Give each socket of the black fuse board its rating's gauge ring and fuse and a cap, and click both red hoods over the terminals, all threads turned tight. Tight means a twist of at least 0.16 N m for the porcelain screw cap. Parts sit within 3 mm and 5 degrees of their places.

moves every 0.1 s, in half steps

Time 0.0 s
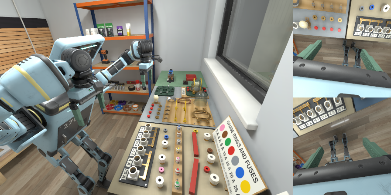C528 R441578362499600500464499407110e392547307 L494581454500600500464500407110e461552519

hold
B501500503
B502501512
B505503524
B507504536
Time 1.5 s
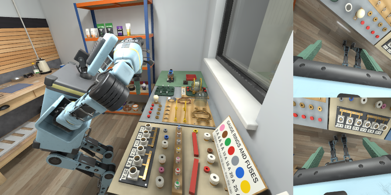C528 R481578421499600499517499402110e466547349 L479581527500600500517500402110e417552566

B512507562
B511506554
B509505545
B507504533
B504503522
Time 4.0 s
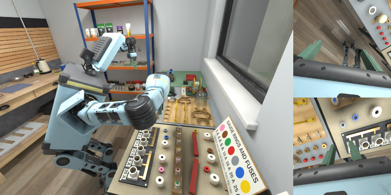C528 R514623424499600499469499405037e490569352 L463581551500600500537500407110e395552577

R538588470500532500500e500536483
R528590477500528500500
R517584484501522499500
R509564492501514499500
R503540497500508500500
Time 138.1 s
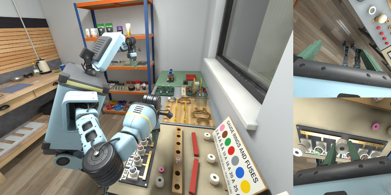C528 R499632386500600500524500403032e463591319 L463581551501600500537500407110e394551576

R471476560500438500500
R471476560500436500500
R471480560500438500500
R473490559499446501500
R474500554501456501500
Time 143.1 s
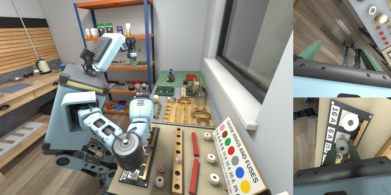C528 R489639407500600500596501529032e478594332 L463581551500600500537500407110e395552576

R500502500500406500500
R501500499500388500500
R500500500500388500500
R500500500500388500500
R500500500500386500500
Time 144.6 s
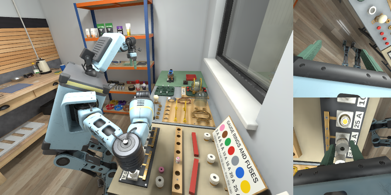C528 R489639407500600500401500490042e478595332 L463581551500600500537500407110e395552576

R500500500500386500500
R500500500500388500500e499496499
R500500500500388500500
R500500500500386500500
R500502500500388500500
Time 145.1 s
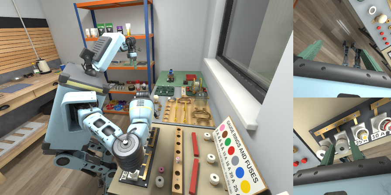C528 R489639407500600500459500409042e478595331 L463581551500600500537500407110e394551576

R500500500500388500500
R500500500500388500500e500496500
R500500500500402500460
R500500500500480500460
R500500500500564500464
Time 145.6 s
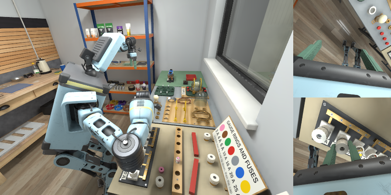C528 R489639407500600500544500410033e478595331 L463581551500600500537500407110e394552576

R500500500500604500500
R500500500499612501500
R500500500499614501500e503496503
R500500500500614500500
R500500500500612500500
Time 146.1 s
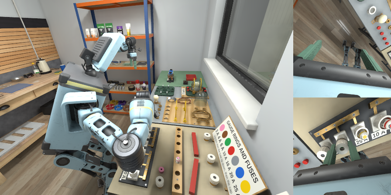C528 R489639407500600500447500415033e478595331 L463581551500600500537500407110e395552576

R500500500500612500500
R500500500500614500500e500494500
R500500500500614500500
R500500500500612500500
R501500501500612500500
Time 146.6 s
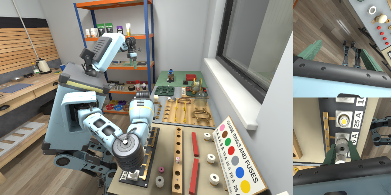C528 R489639407500600500400500493033e478595331 L463581551500600500537500407110e395552576

R501500501500614500500
R501500501500614500500e501496501
R501500501500612500500
R501500501500612500500
R501500501500612500500
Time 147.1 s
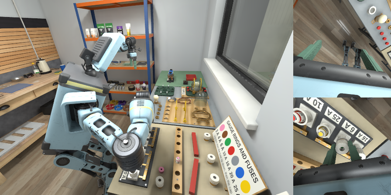C528 R489639407500600499444500583033e478595332 L463581551500600500537500407110e395552576

R501500501500614500500e500496497
R503500500500614500500
R503500500500614500500
R503500500500614500500
R503500500500612500500
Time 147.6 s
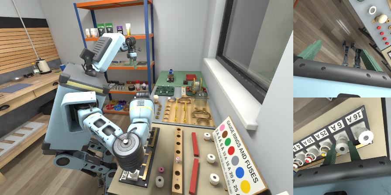C528 R489639407499600499553501585033e479595332 L463581551500600500537500407110e395552576

R501500499501612499500e496494496
R501500499501606499500
R501500499500568500500
hold
hold
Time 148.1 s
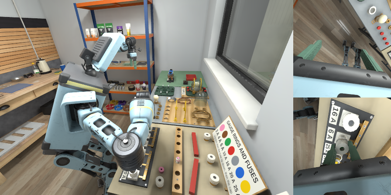C528 R489640407499600500596501530033e478594331 L463581551500600500537500407110e395552576

R501500499500500500500
R501500499500492500510
R501500499500454500509
R500500500500412500500
R500500500500390500500e500494500
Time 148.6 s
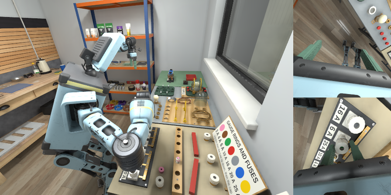C528 R489640407499600500581501559042e478595332 L463581551500600500537500407110e395552576

R500500500500388500500
R500500500500388500500
R500500500500386500500
R500500500500386500500
R500500500500388500500
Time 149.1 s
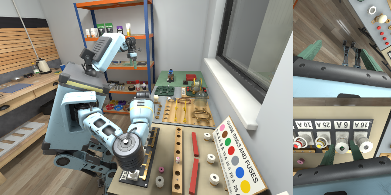C528 R489640407499600499489501599042e478595332 L463581551500600500537500407110e394552576

R500500500500388500500e500496500
R500500500501386499500
R500500500500388500500
R500500500500388500500
R500500500500388500500
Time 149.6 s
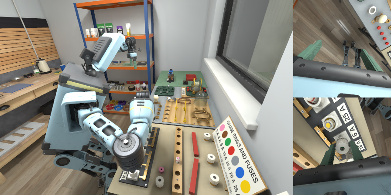C528 R489640407500600499409500541042e478595332 L463581551500600500537500407110e394552576

R500500500500388500500
R500500500500388500500e500498500
R500500500500386500500
R500500500500386500500
R500500500500386500500e499498499
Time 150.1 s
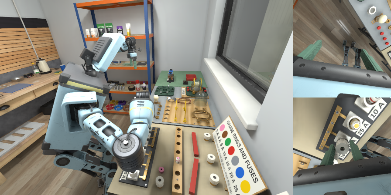C528 R489640407500600500419500441042e478595331 L463581551500600500537500407110e395552576

R500500500500388500500
R500500500500388500500
R500500500500388500500
R500500500500388500500
R500500500500388500500e500496500
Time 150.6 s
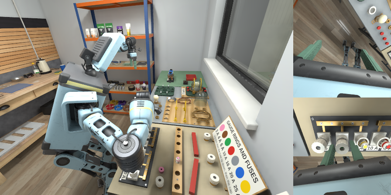C528 R489640407500600500510500401042e478596331 L463581551500600500537500407110e395552576

R500500500499402499460
R500500500500480500460
R500500500500562500465
R500500500500604500500
R500500500500612500500e501496501
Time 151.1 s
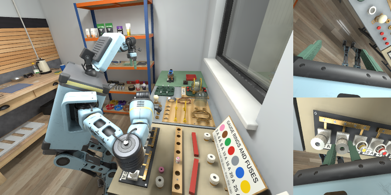C528 R489639407500600500518500402033e478596332 L463581551500600500537500407110e395552576

R500500500500614500500
R500500500500614500500
R500500500500612500500
R500500500500614500500e499496496
R500500500500614500500
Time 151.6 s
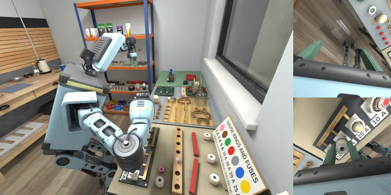C528 R489640407500600499417499444033e478595332 L463581551500600500537500407110e395552576

R500500500500612500500
R501500501500612500500
R501500501500614500500
R501500501501614499500e499494499
R501500501501612499500
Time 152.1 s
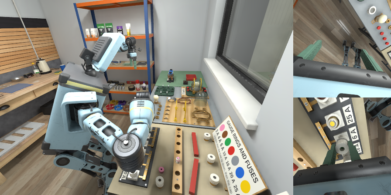C528 R488640407499600499410500544033e478595332 L463581551500600500537500407110e395552576

R501500501500612500500
R501500501500614500500
R501500501501614499500
R503500500501614499500e499494501
R503500500500612500500
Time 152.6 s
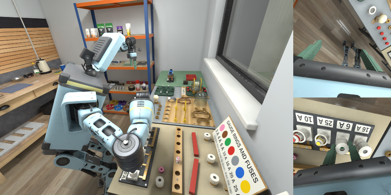C528 R488640407499600500493500600033e478595331 L463581551500600500537500407110e395552576

R503500500500612500500
R503500500500614500500
R503500500500614500500e499496499
R503500500499612499500
R501500499499606499500
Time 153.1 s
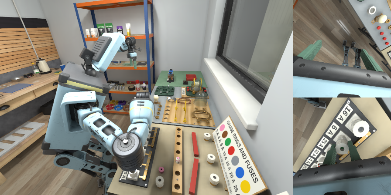C528 R488640408499600500577501564033e478594332 L463581551500600500537500407110e394551576

R501500499500568500500
hold
hold
hold
R501500499500454500510
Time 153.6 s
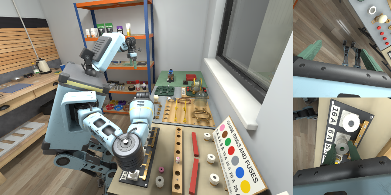C528 R489640408499600500596501529033e478595331 L463581551500600500537500407110e394551576

R501500499500406500509
R500500500500388500500e501496501
R500500500500388500500
R500498500500388500500
R500500500500388500500
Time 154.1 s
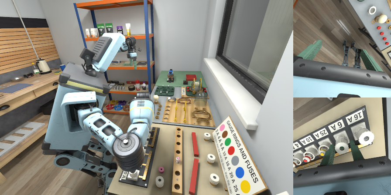C528 R489640407499600500531501595042e478595332 L463581551500600500537500407110e395552576

R500502500500386500500
R500500500501386499500e497496497
R500500500501388499500
R500500500500388500500
R500500500500386500500
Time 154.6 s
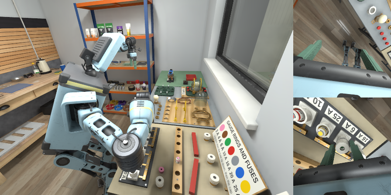C528 R489640407499600500433500575042e478595331 L463581551500600500537500407110e395552576

R500500500500386500500e500496500
R500500500500388500500
R500500500500388500500
R500500500500386500500
R500500500500386500500
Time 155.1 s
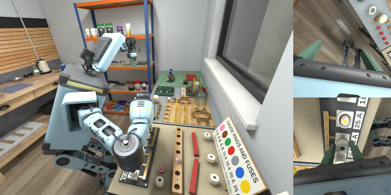C528 R489640407499600500402499479042e478595331 L463581551500600500537500407110e395552576

R500500500500388500500e500496500
R500500500500388500500
R500500500500388500500
R500500500500386500500
R500500500500386500500
